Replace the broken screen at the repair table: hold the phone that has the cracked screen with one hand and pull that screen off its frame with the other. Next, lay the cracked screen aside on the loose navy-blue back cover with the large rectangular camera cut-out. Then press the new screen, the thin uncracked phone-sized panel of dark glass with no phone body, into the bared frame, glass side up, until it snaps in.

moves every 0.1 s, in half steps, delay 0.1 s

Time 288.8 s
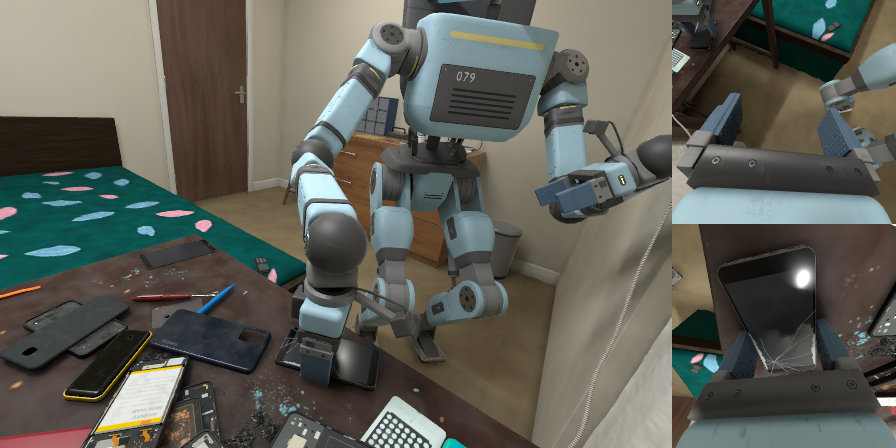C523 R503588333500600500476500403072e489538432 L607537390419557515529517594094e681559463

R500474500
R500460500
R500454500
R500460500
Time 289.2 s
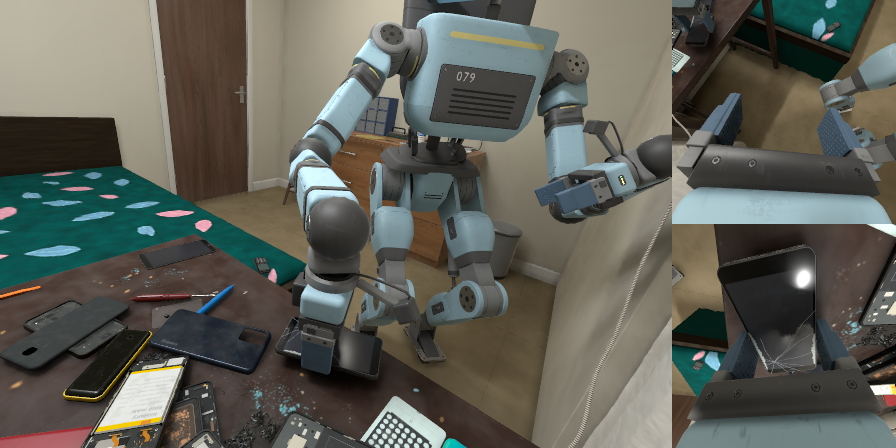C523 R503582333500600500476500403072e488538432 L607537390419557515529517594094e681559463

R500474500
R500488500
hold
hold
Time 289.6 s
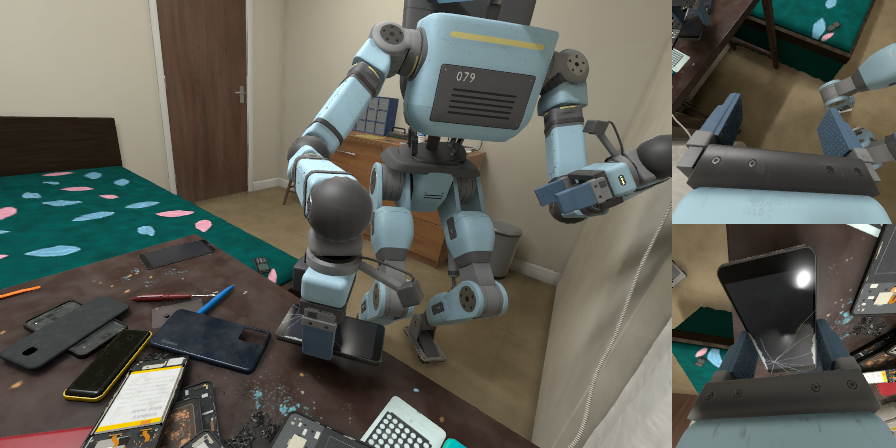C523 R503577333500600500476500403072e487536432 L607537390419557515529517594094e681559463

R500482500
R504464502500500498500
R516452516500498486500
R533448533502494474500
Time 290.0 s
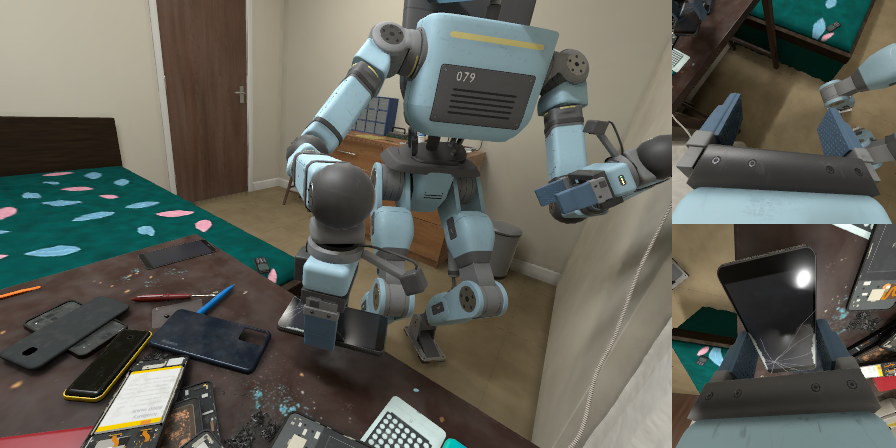C523 R504572334502600500476500403072e486536432 L607537390419557515529517594094e681559463

R545452547501492464500e485520534
R553458555499492458500 L498500500
R555460557499490454500 L492498498502496506500
R555460557499490454500e493528546 L484496496504494514500
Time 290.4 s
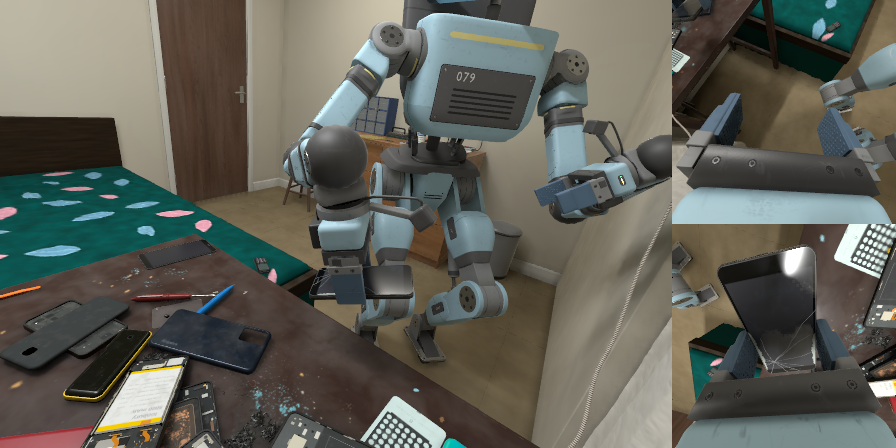C523 R514561344530595500483506402072e483540439 L606537390418556514529518594094e681559462

R553460557497492454500e475516548 L474496494506490522500
R553458559497492454500e479518548 L464492493507486530496
R555456559495492454500e501530548 L458490493509486538500
R555456557495492454500 L456490491513486540495
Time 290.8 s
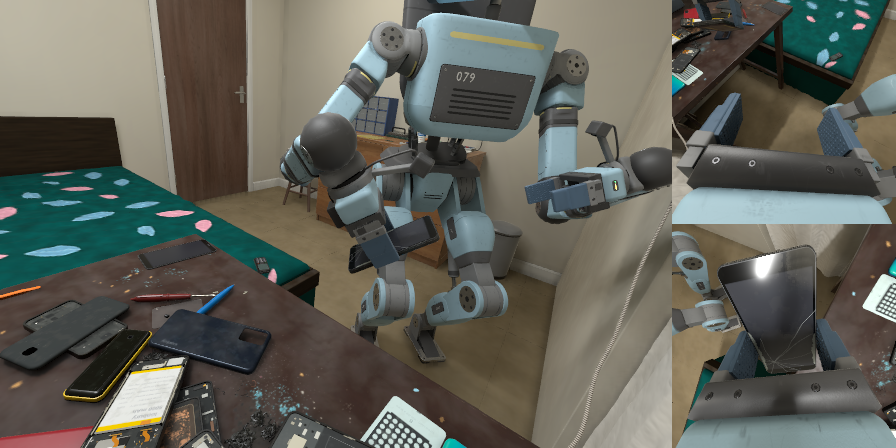C523 R526552358560580502492508401072e480545449 L600536388408538509517517597090e674562467

R553456557495494454500 L456490489515486540500
R553456557495494454500 L456490491513488542500e451508533
R553456557493494454500 L456490491513490542500e472506522
R547460553493494458500 L462490491513492540500e494504510
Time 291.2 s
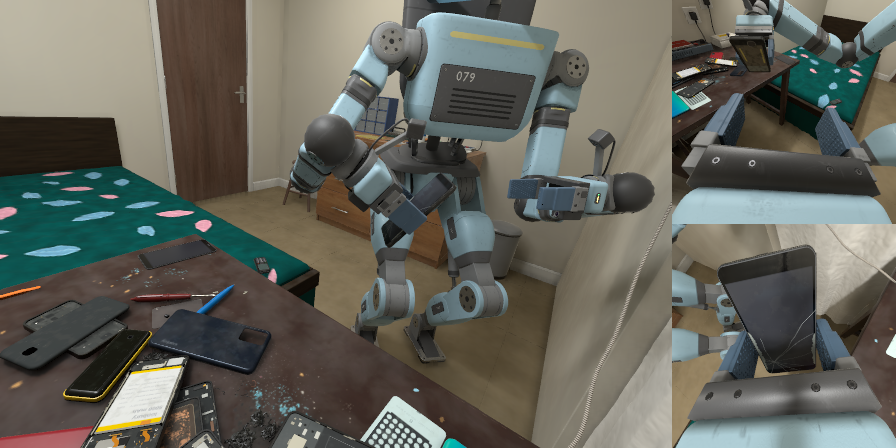C523 R537542370584555502499505400072e485554460 L590533386400507502503511599089e662564475

R529474534496496474500 L476494494508496524500e528502496
Le560498481
Le572494475
Le572490473
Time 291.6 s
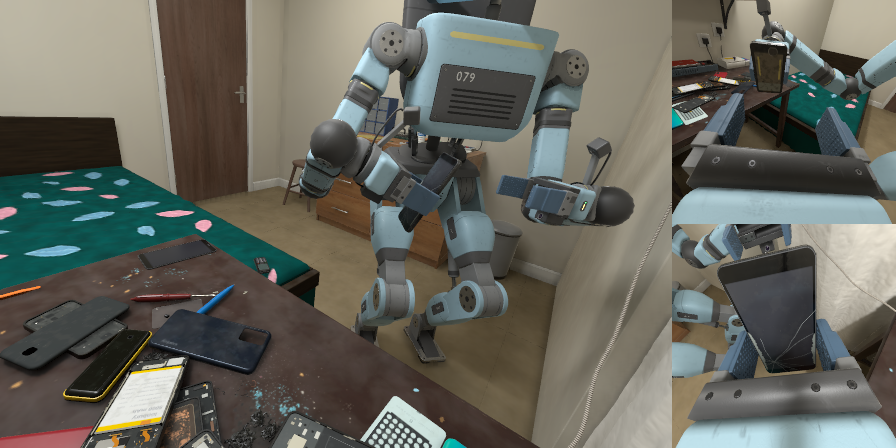C523 R542538376591541503502503400072e491560466 L585532385400492500499506600089e667565474

L502500500e569484471
R504498502500500498500 L500500500500500502497e560482473
R528488520498500486500 L480496496504498516500e504496492
R557478537496498472500 L456490493511496530500
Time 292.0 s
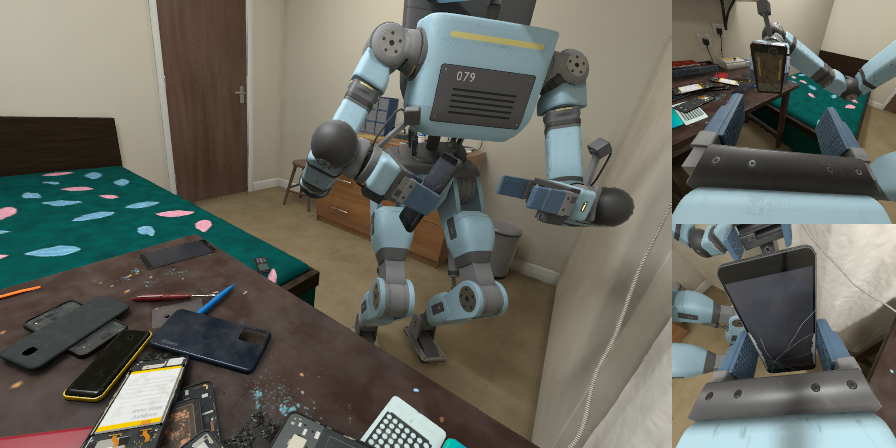C523 R544537377592539503502502400072e491560466 L585532385401490499499506600086e682561467

R571488531496498476500 L440484495508498526500
R570504515498500488500 L440482497504500514500
R556510505 L450486499
R538508501 L464490501
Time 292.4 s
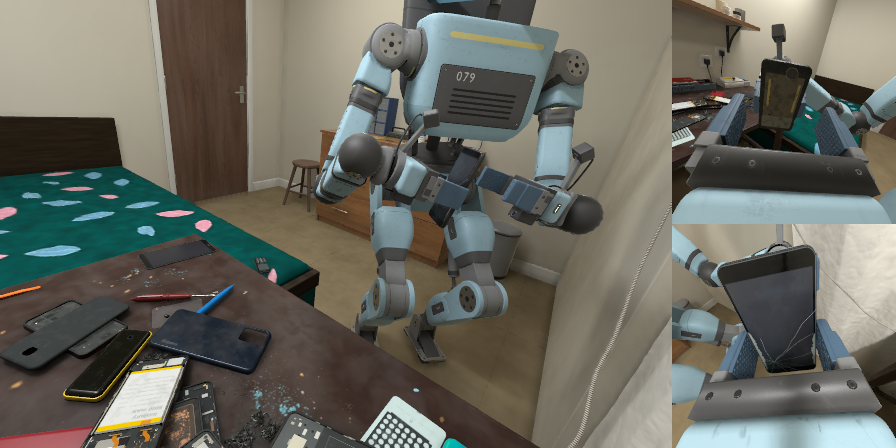C523 R558536383597526503503500400072e501565472 L573529383403474498498500600086e669562468

R518504502 L482494500500498500500
hold
hold
L490498500500500500495
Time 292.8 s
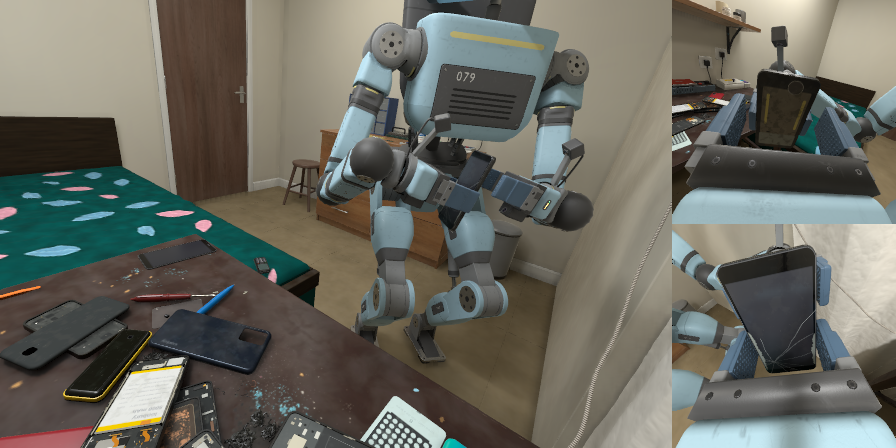C523 R562537383596526503503500400072e504566472 L569528383403474497497500600086e666561467

L478494500500500500492
L476492500
L480494500
hold
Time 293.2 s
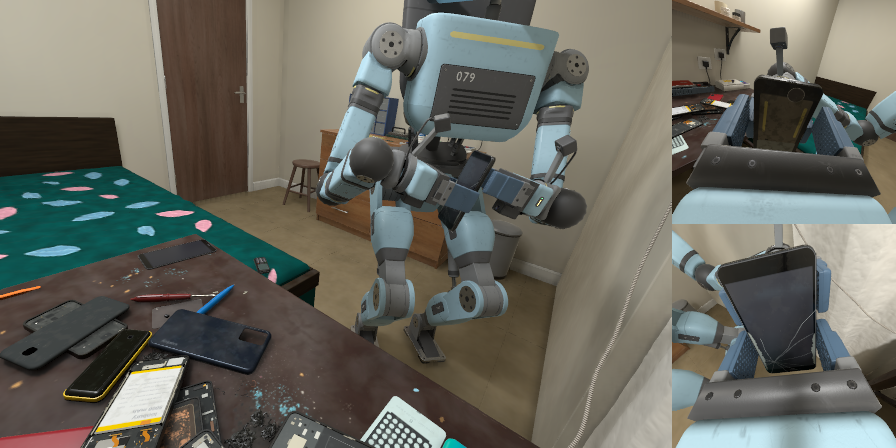C523 R562537383596526503503500400072e504566472 L565527383403474497497500600078e664561466

L496498500
L500500500500500500460
L500500500500500500460
L500500500500500500490
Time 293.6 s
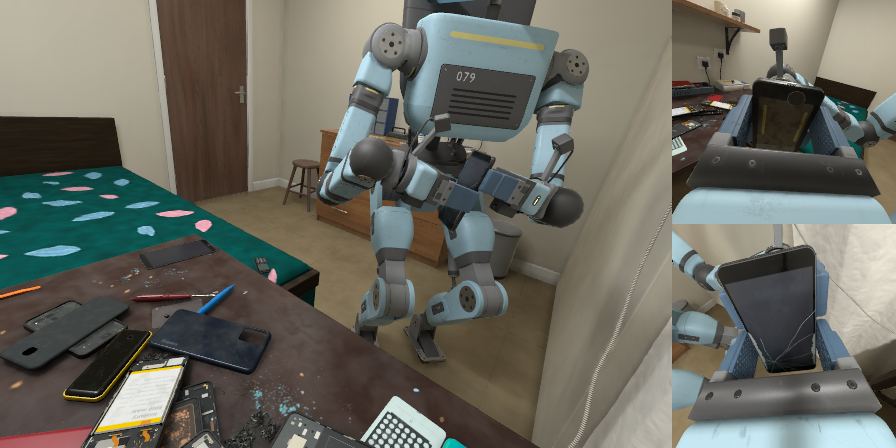C523 R562537383596526503503500400072e504566472 L564526383403474497497500600071e663560466

L500500500500500500490
L500500500500500500490
hold
hold
hold
hold
R500500500500500500510
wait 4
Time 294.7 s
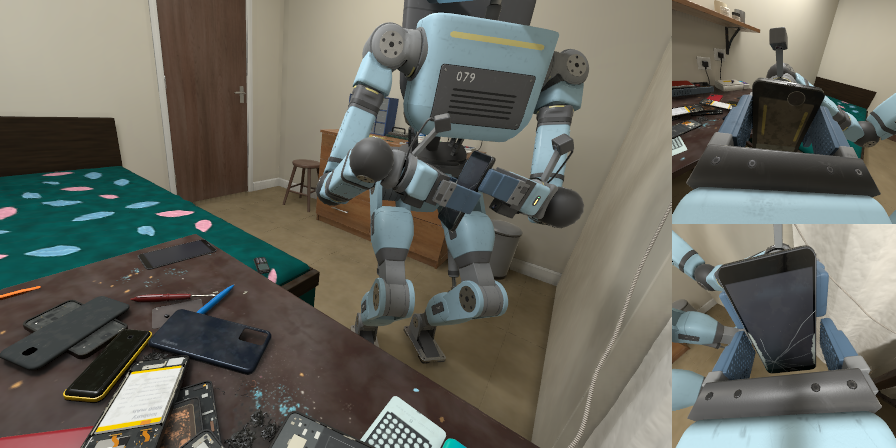C523 R562537383596526503503500400082e504566472 L564526383403474497497500600071e663560466

hold
R494490500
R490478500500500500497
R498464500e504496484
R510458500
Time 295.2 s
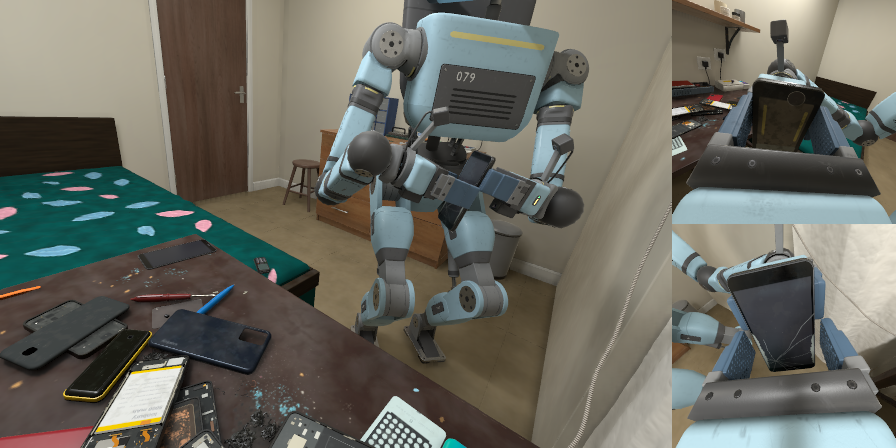C523 R561532383596526503503500400078e503565470 L564526383403474497497500600071e663560466

R516464500
R512476500
R506488500
hold
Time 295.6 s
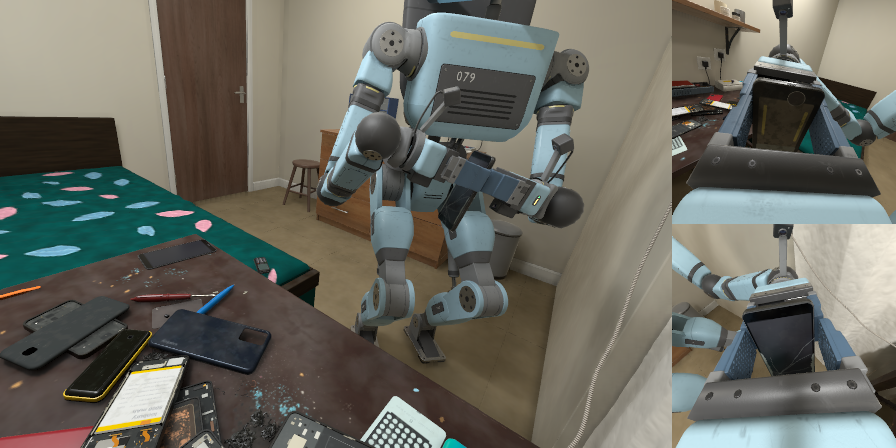C523 R563526383596526503503500400079e504565467 L564526383403474497497500600071e663560466

hold
R500500502500500500495
hold
R500500500
hold
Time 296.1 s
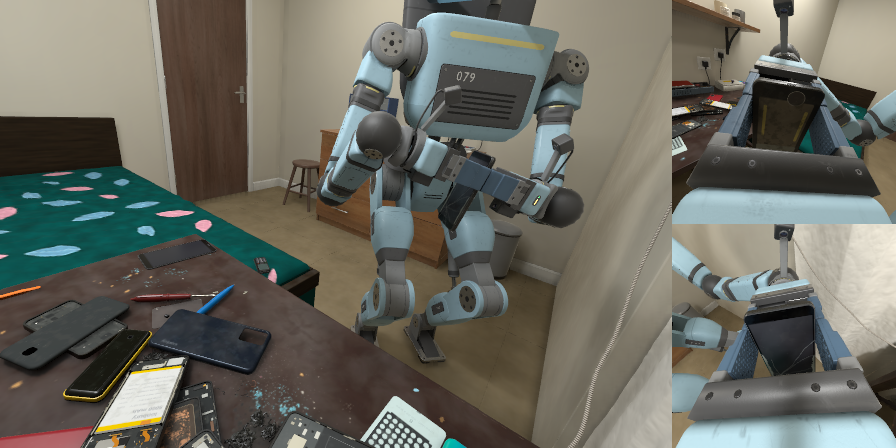C523 R563526383596526503503500400074e504565467 L564526383403474497497500600071e663560466

R500500500500500500460
R500500500500500500460
R500500500500500500490
R500500500500500500490
R500500500500500500490
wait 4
R494498500
R488496500
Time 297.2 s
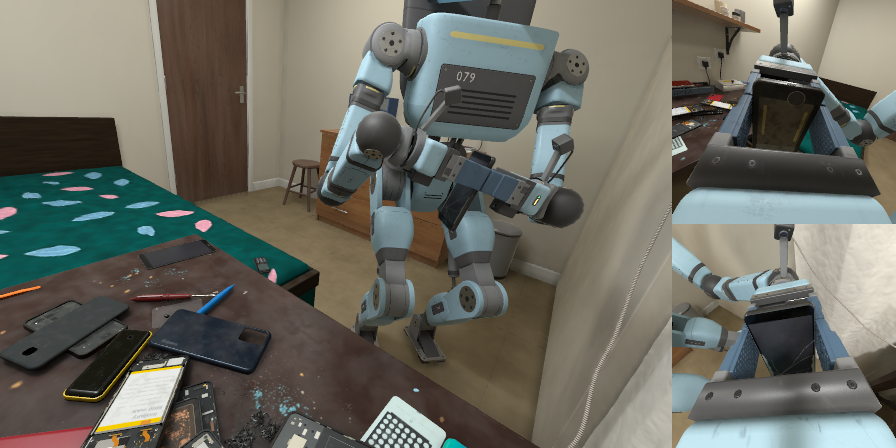C523 R563526383596526503503500400070e504565467 L564526383403474497497500600071e663560466

R482496498
R484496498
R482494500
R478494500
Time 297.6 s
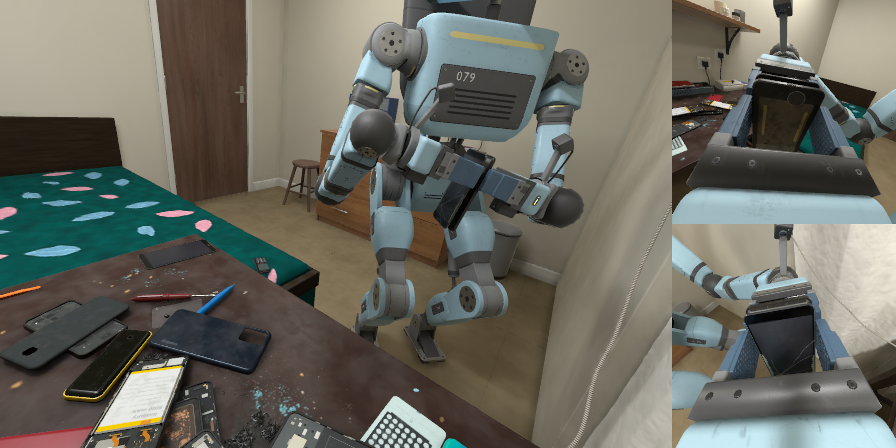C523 R560525383596526503503500400070e502564467 L564526383403474497497500600071e663560466

R478494500
R480494500
R488496500
hold
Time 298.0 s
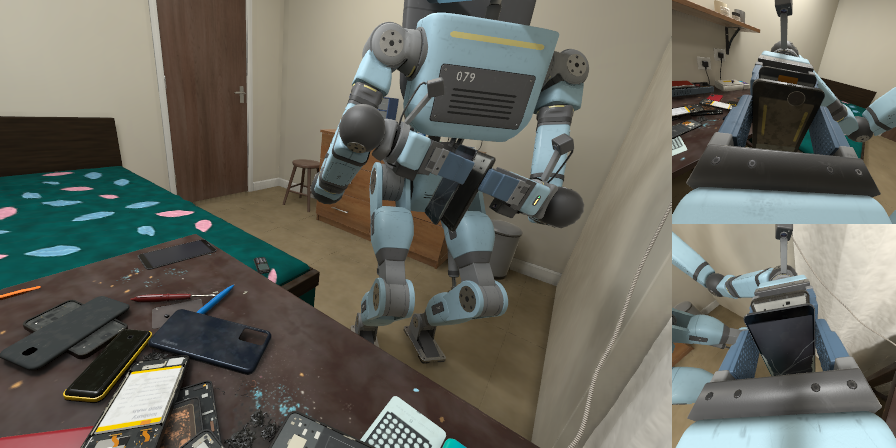C523 R556524383596526503503500400070e500563467 L564526383403474497497500600071e663560466

hold
R480494498
R458492497500500502500
R436498487502500510500e464482489
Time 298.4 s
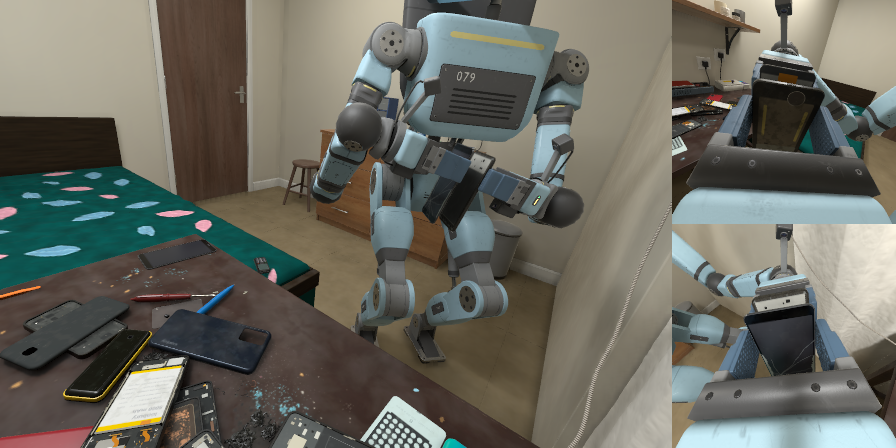C523 R552523383596527503503500400070e497562467 L564526383403474497497500600071e663560466

R420510475504500518500e450472479
R411526460507500530500e414450474
R411540450509500540500e395430468
R411546444509502546500e397418466
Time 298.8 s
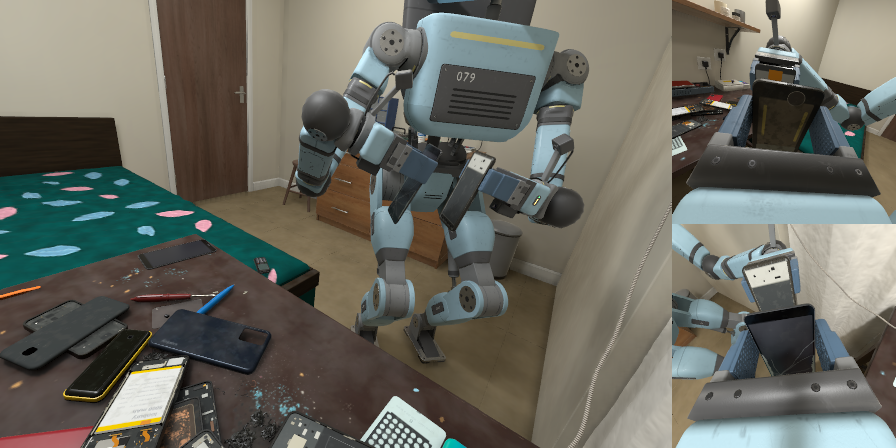C523 R534527375590543504503504400070e480551461 L564526383403474497497500600071e663560466

R411548442509502548500e411416464
R411548444509502546500e439428461
R411548444509504546500e449428461
R411548444507504548500e455426459
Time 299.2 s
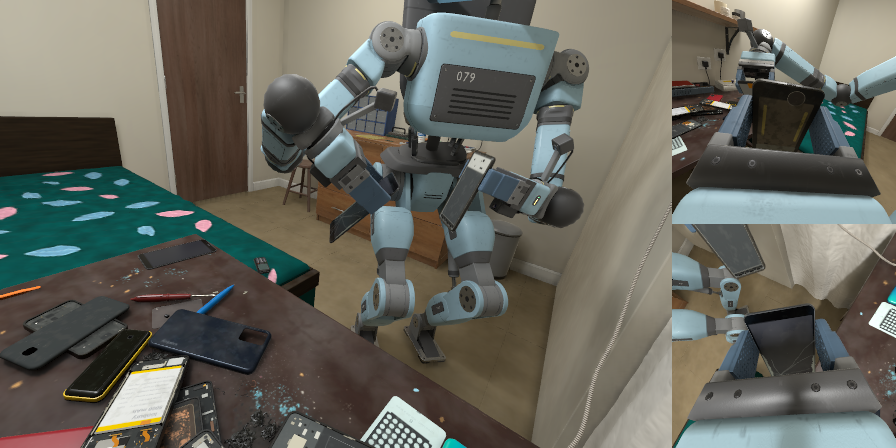C523 R517537364573568507500511401070e468538454 L564526383403474497497500600071e663560466

R409546444505504548500e475440456
R411544444505504546500e495454454
R411546442507506546500e505460450
R411546442505506548500
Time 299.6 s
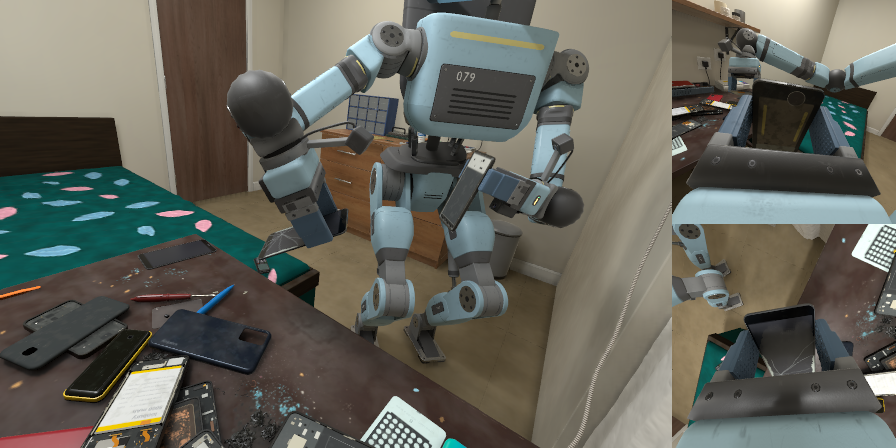C523 R497547351545589509492514401070e462525444 L564526383403474497497500600071e663560466

R415546443505504546500
R421550447503504542500
R431558453503502538500
R453570467500502528500
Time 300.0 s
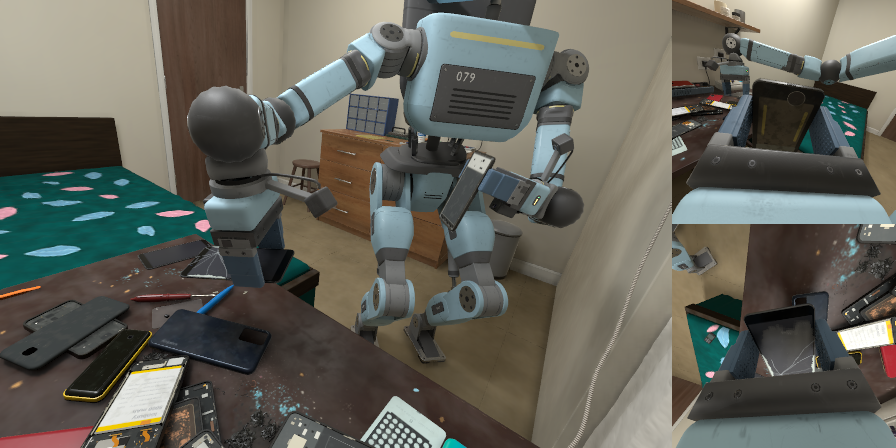C523 R477558339513598512483514402070e466518433 L564526383403474497497500600071e663560466

R480574480500500516500
R496562492
R504544496498500502500
R506522500
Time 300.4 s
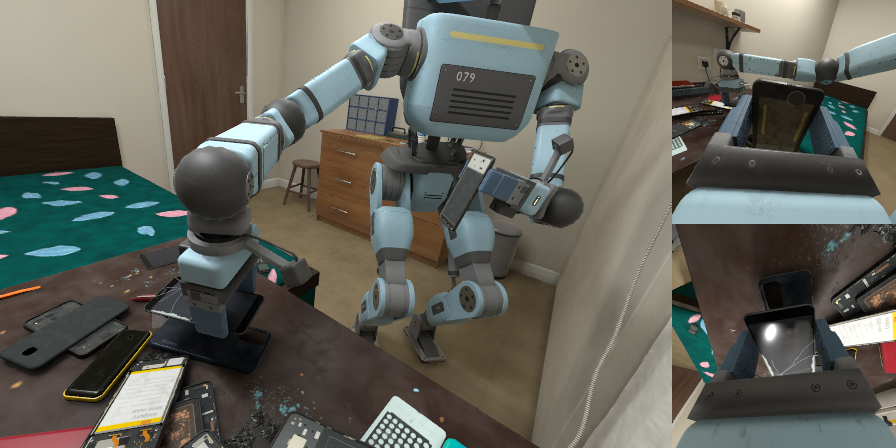C523 R470573334499599513481513403070e473519427 L564526383403474497497500600071e663560466

R506506500
hold
hold
hold
R502514500
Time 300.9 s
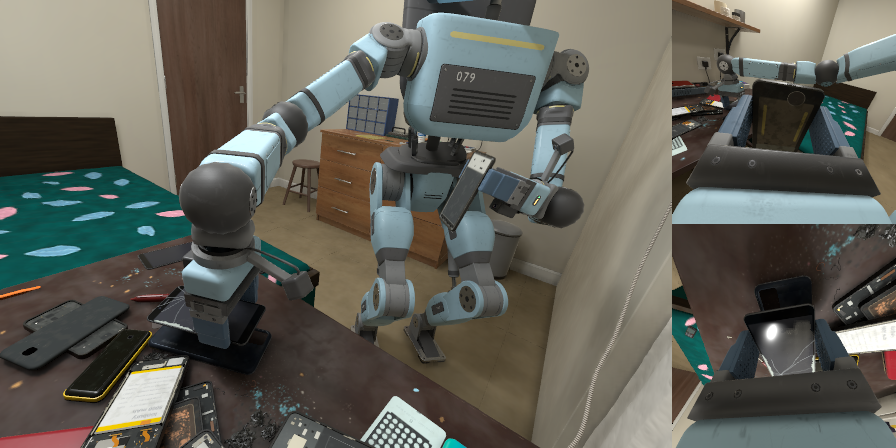C523 R470575334499599512480512403070e473519428 L564526383403474497497500600071e663560466

R500530500
R500540500
R500540500
R502532502
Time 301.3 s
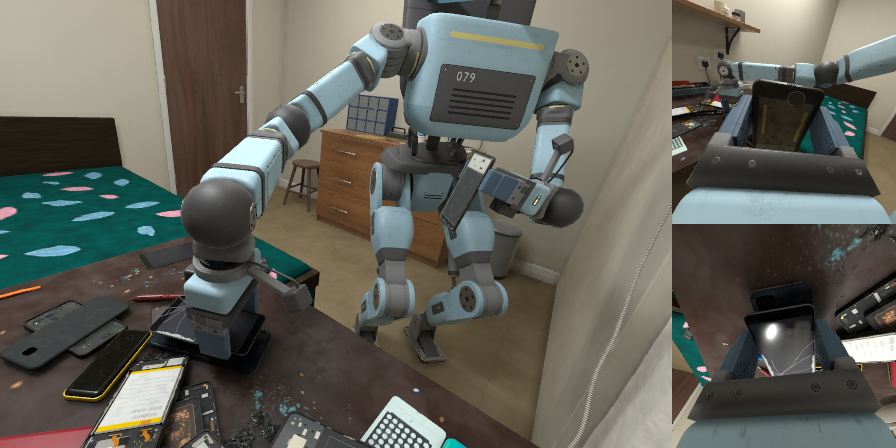C523 R471581334499599512480512403070e475521427 L564526383403474497497500600071e663560466

R500520502
R498508500
R500502500
hold
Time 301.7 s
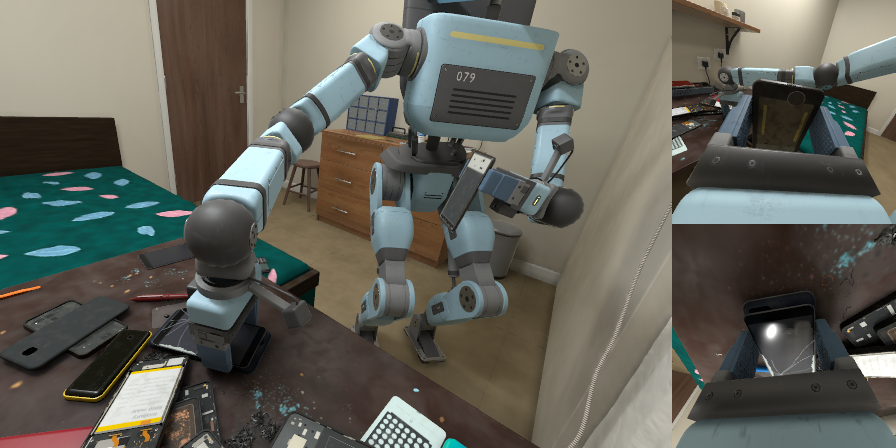C523 R471585334499599512481512403070e477522427 L564526383403474497497500600071e663560466

hold
R500504500
R500506500
hold
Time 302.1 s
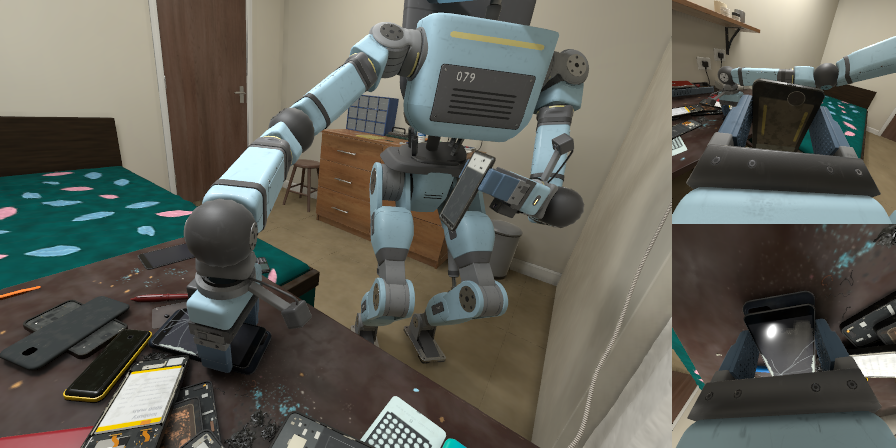C523 R471585334500599512480511403070e477522427 L564526383403474497497500600071e663560466

L500500498
hold
hold
R500504500
R500502500502500500510
R500502500502500500507
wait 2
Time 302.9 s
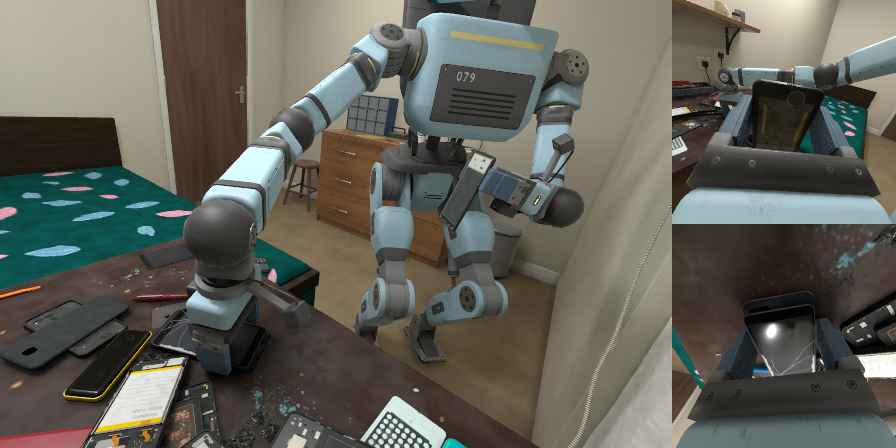C523 R471586334500599512480512403080e477522426 L564526383403474497497500600071e663560466

hold
hold
hold
R500482498
R502462498
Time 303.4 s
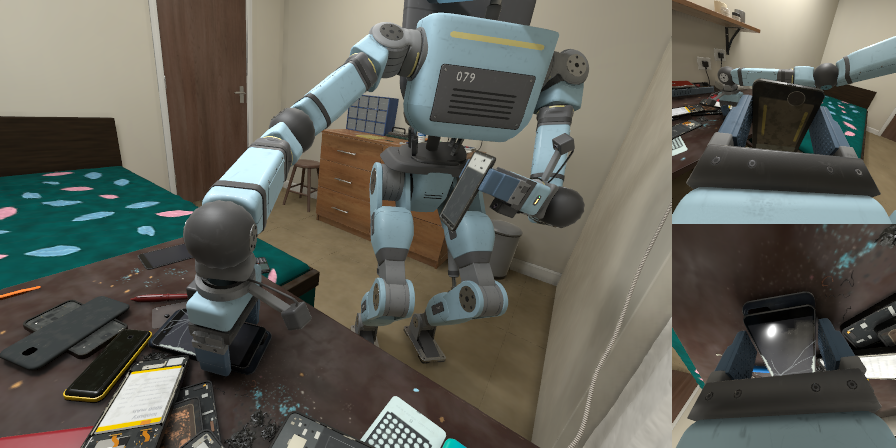C523 R471586334500599513480512403077e477522426 L564526383403474497497500600071e663560466

R510444502498500494500e472484510
R522434508498498488500e468488519
R546438525498496476500e467504533
R569448543497496464503
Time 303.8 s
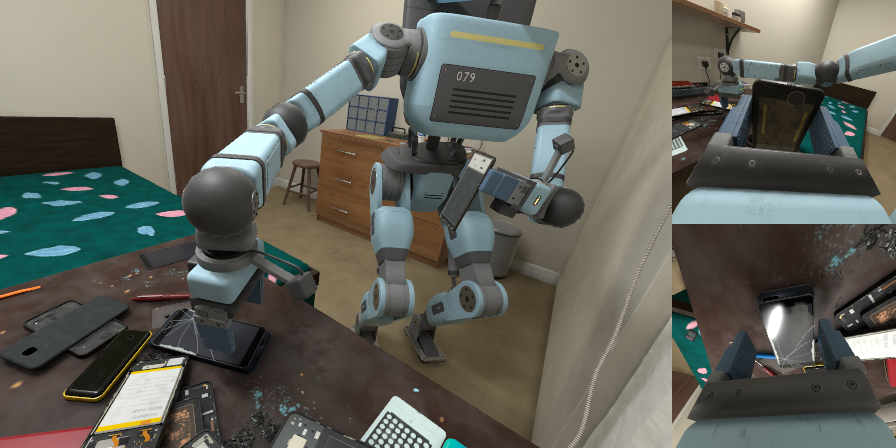C523 R473574334504599511482512402077e472520429 L564526383403474497497500600071e663560466

R577454553497496458500
R583456555497496456500
R583456555495496456500
R583456555495496456500
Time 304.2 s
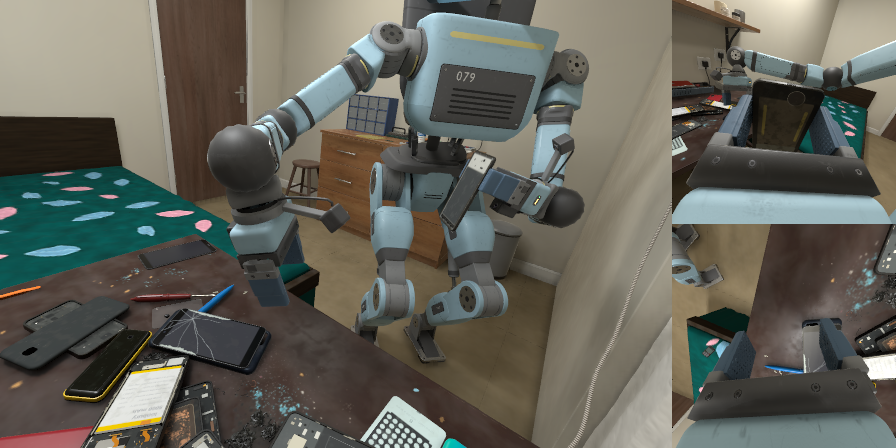C523 R492562346536593509490514402080e464527443 L564526383403474497497500600071e663560466

R583454555495496456500
R583454555493496456500
R583454555493496456503
R583454555493496456500
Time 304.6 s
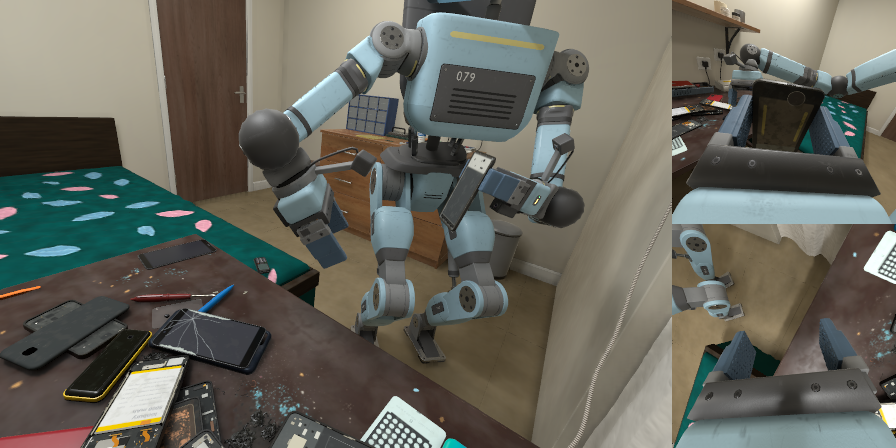C523 R507553357560580507496512401080e463533451 L564526383403474497497500600071e663560466

R581454555493498456500
R581454555493498456500
R581454555493498456500
R581454553491500456500
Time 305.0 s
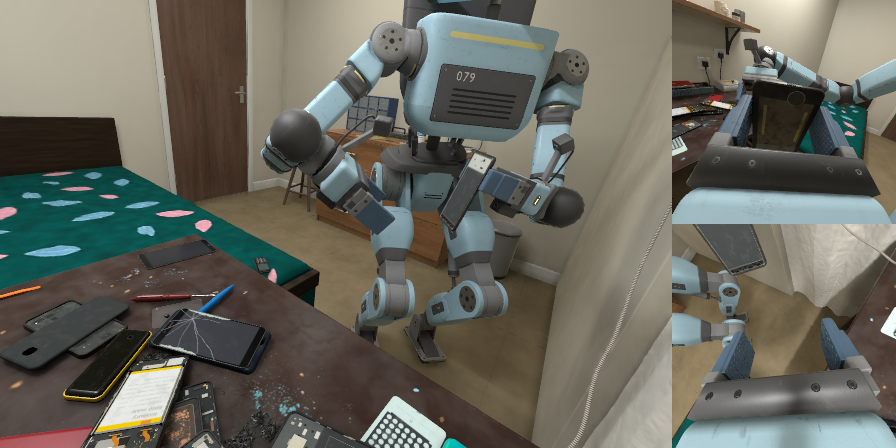C523 R527541371584553505502506400083e469545465 L564526383403474497497500600071e663560466

R581460547491500460500
R581470541493500468503
R578488527496500478500
R572502513498500488500
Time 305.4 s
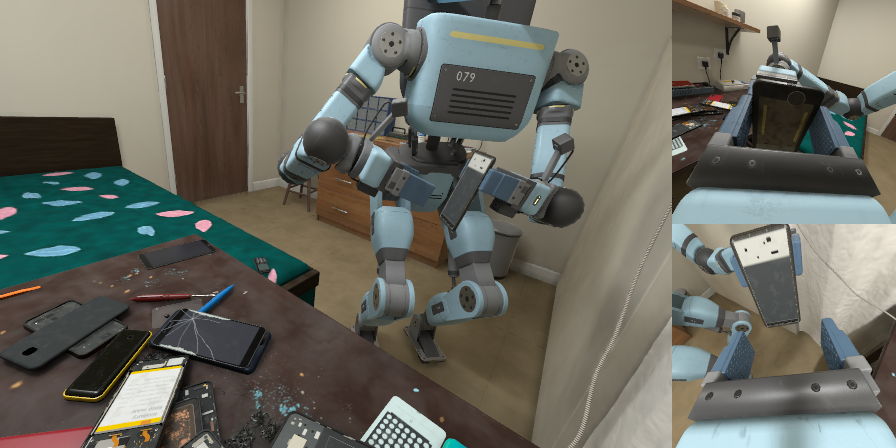C523 R543534381595532503503501400087e476553471 L564526383403474497497500600071e663560466

R556508505
R536508501
R516506500
R504502500
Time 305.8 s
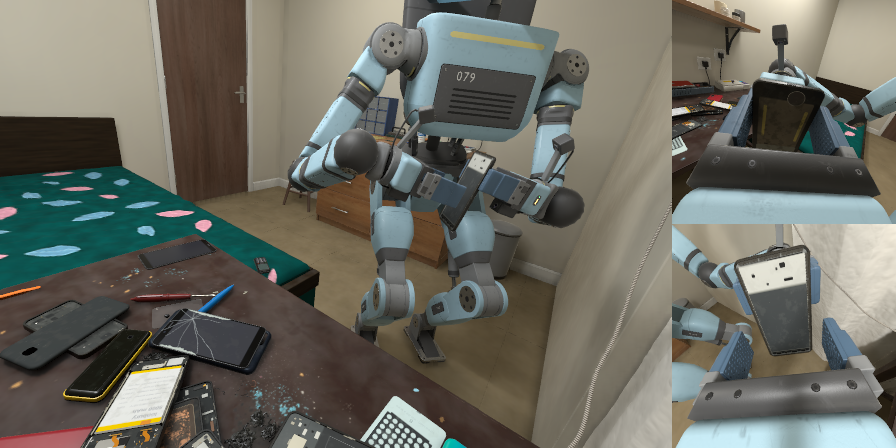C523 R556535383596527503503500400086e483557471 L564526383403474497497500600071e663560466

hold
hold
R512504500500500500495
R524508500500500500492
R526508500
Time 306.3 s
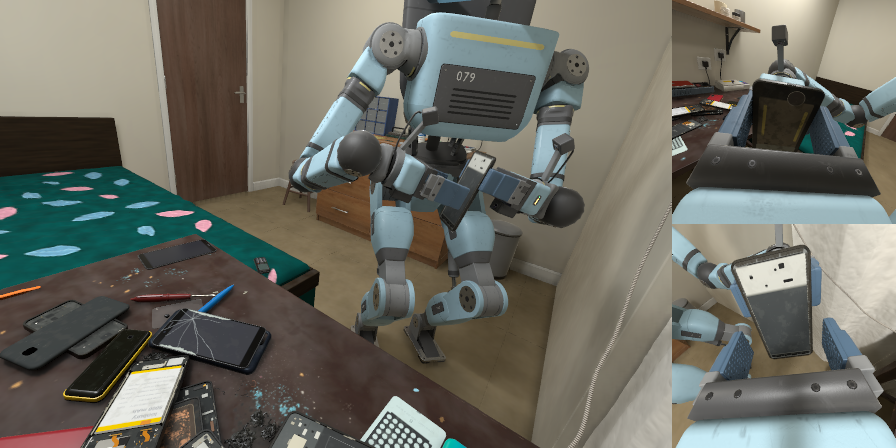C523 R557535383596527502503500400086e483557471 L564526383403474497497500600071e663560466

R522506500
R514504500
hold
hold
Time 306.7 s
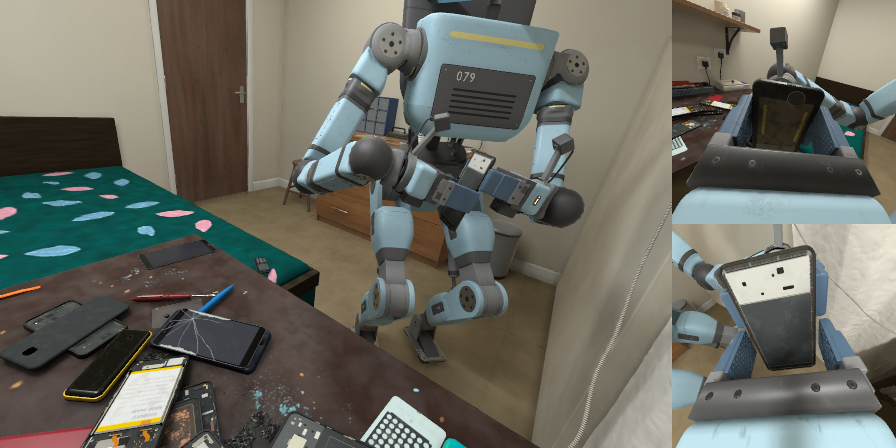C523 R562537383596527502503500400078e486558471 L564526383403474497497500600071e663560466

R500500500500500500460
R500500500500500500460
R500500500500500500460
R500500500500500500460
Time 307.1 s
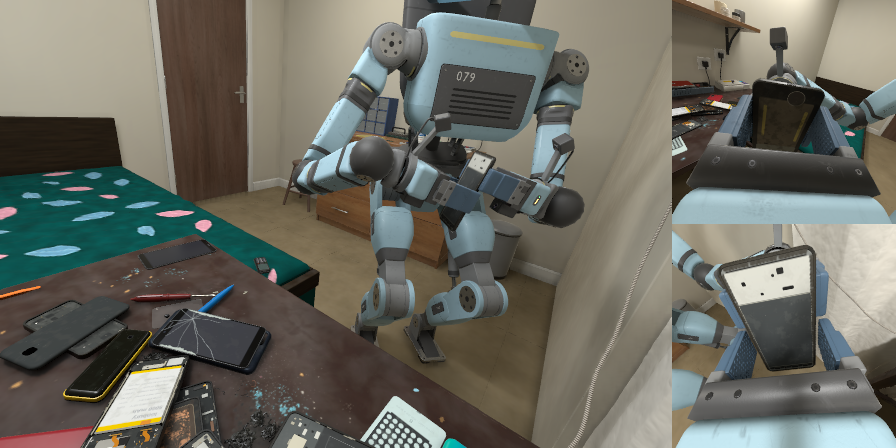C523 R562537383596527502503500400072e486558471 L564526383403474497497500600071e663560466

R500500500500500500490
R500500500500500500490
R500500500500500500490
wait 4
L500500500500500500510
hold
hold
hold
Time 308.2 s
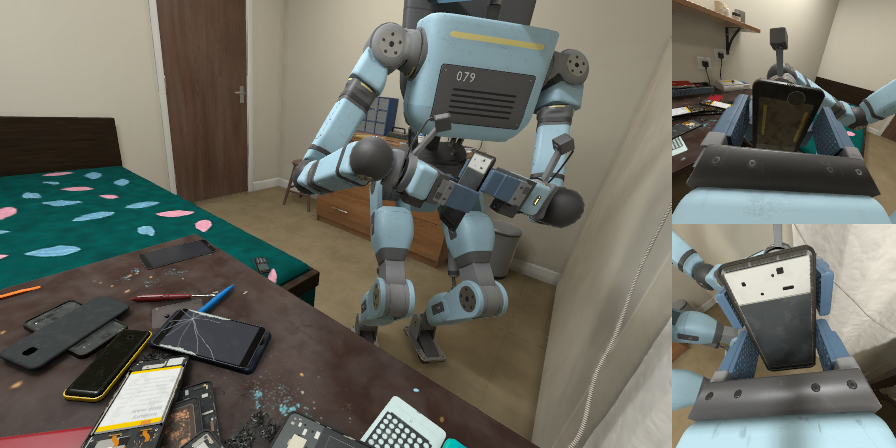C523 R562537383596527502503500400071e486558471 L564526383403474497497500600081e663560466

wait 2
R482494500 L514504500
R464490499 L532508501
R444490495502500502500 L546512501
R430494487502500508500 L552514501
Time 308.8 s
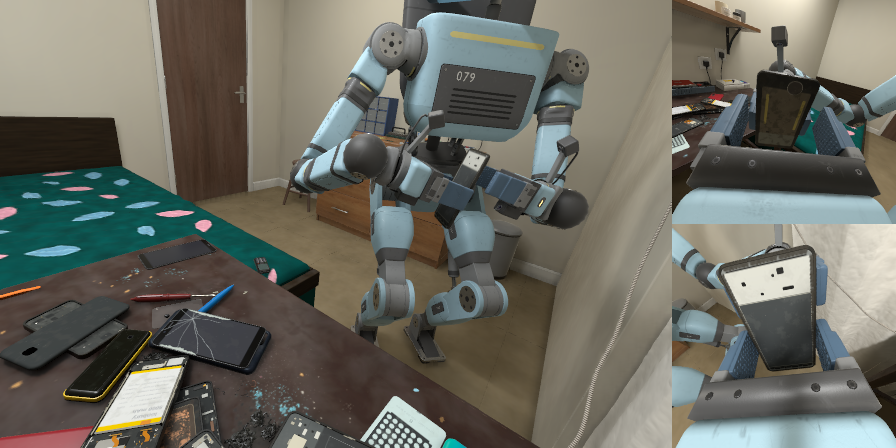C523 R556535383596527503503500400071e482556471 L569527383403474497497500600081e667561467

R427510471504500522500 L554516501
R431526453507502536500 L554516499
R441538445507504542500e463456451 L544512499
R447544443507506544500e475460450 L530508501
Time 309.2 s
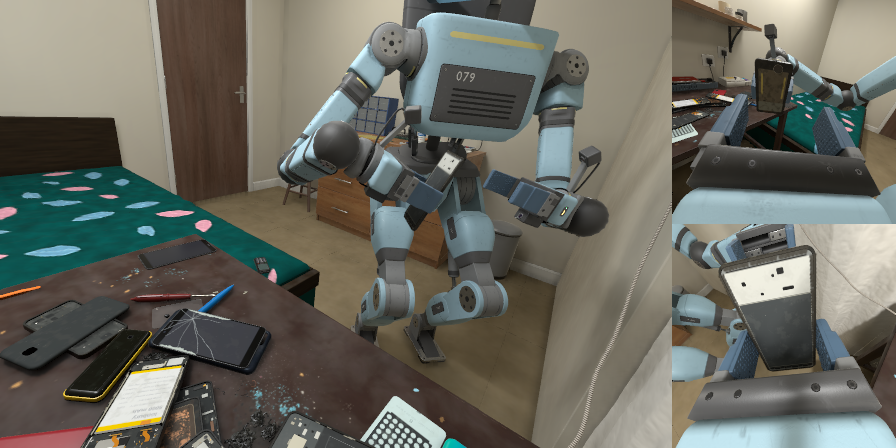C523 R541539375589545503501504400071e472547463 L581531383403474497496500600081e674563470

R449544443507506546500 L514504500
R447542443507506546500
R447542443505508546500 L500500500
R447542443505508544500
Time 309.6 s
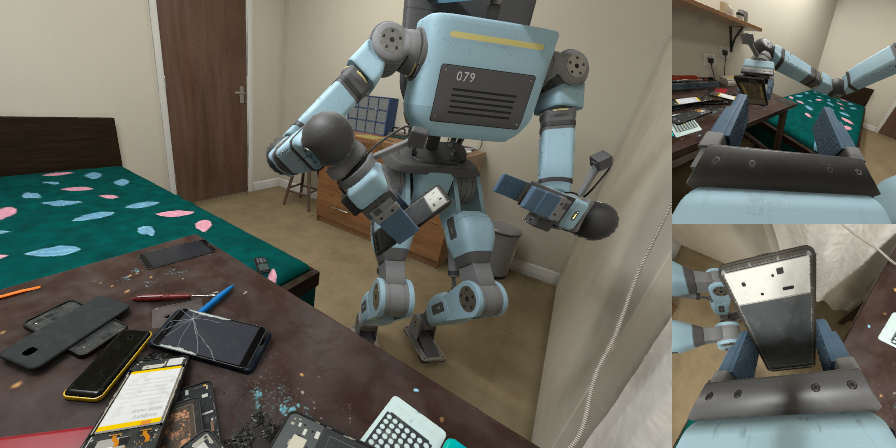C523 R531547363572570503496508400071e469540455 L583531384403474497497500600081e675563471

R447540443505508544500
R447540443503508546500
R447540443501508546500
R447540443501508544500
